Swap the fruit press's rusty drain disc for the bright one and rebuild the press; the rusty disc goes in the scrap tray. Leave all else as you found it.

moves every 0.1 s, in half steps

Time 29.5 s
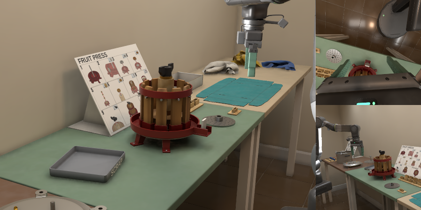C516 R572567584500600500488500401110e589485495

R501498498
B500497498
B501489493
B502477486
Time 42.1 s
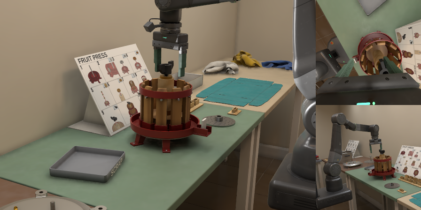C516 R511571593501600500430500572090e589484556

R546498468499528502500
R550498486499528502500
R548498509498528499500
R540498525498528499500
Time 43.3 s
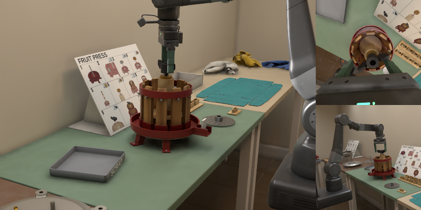C516 R507571606501600500487501599090e585486560

R443500475502526501500
R456498469501522503500
R474496471499516502500
R490498481500510500500
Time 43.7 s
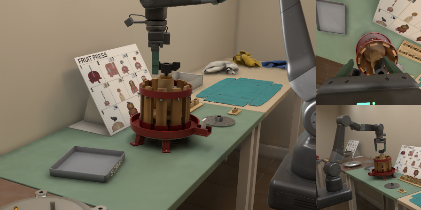C516 R499571600500600500502500600090e579489560

R514502507500504500500
R537502533
R546502542
R542502537500500500466
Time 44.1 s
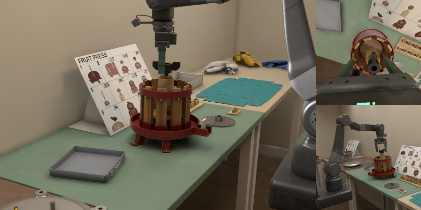C516 R505571607500600500503500600090e582488561

R527502525
R514500514
hold
hold
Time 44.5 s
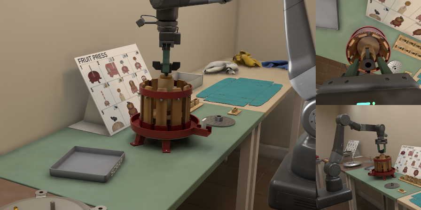C516 R508572609500600500503500600056e583487562

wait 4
R503498499
R505498498
hold
hold
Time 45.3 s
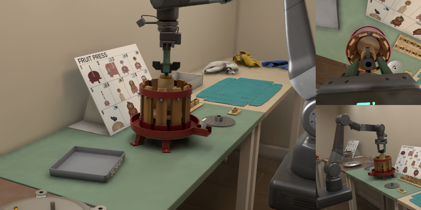C516 R508572609500600500503500600056e583487562

hold
R501498498499502502460
R501500498499508502460
R503502497500496500460
R503502499500472500460
